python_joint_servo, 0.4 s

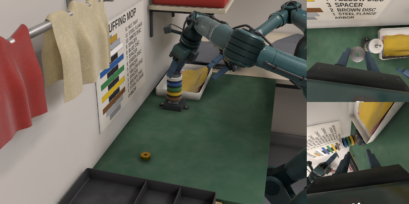R joints 104 69 -115 133 -135 21 -44, 448 -122 113, 59 66 -46, -31 -35 -89, 50. L joints 118 28 -107 92 96 -69 -132, 553 82 181, 41 -12 -90, -28 -96 0, 45. Torso joints 276. Base. Camera 229 1330 700, 28 -85 -44, -95 -30 -1
right.servo_j([1.821, 1.207, -2.014, 2.323, -2.356, 0.365, -0.775])
right.gripper.move(0.050)
left.servo_j([2.062, 0.489, -1.865, 1.614, 1.677, -1.200, -2.311])
left.gripper.move(0.045)
torso.move(0.276)
base.move(0.000, 0.000, 0.000)

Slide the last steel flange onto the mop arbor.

right.servo_j([1.825, 1.207, -2.016, 2.323, -2.351, 0.365, -0.778])
left.servo_j([2.027, 0.325, -1.826, 1.435, 1.712, -1.201, -2.383])
left.gripper.move(0.041)
